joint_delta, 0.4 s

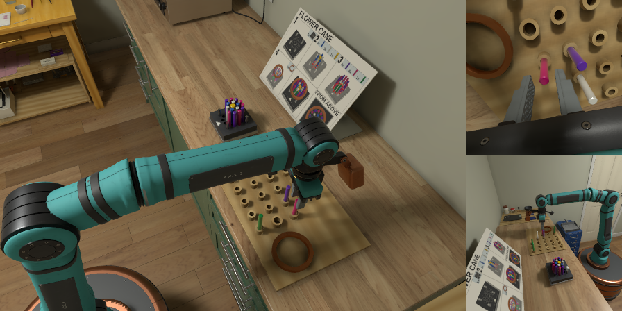R joints -6 7 87 0 86 6, 726 65 101, 0 0 -100, 0 100 0, 28. Camera 444 -363 861, 15 62 -77, 97 -24 0

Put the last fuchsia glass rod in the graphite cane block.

R500500501499500500472
